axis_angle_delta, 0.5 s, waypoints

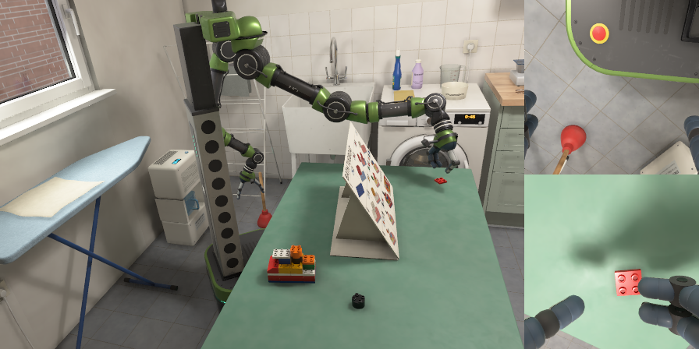R 612 -699 938, -5 -6 -100, 7 100 -7, 42, tips 0 -30 130, 12 29 131, -12 29 131. L 104 220 522, 4 0 -100, -100 0 -4, 126, tips 0 75 145, 12 -74 147, -12 -74 147. Base. Camera -343 -1733 1627, 23 86 -44, 94 -31 -11

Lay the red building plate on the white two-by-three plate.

right position: 1.5 1.7 -2.7; rotation: -0.17 -0.89 0.42 2.7; thumb: 0.0 0.1 0.0; index: 0.0 0.1 0.0; middle: 0.0 0.0 0.0
left position: 0.0 0.0 0.0; index: 0.0 0.0 0.0; middle: 0.0 0.0 0.0
base: 0.0 0.0 0.0
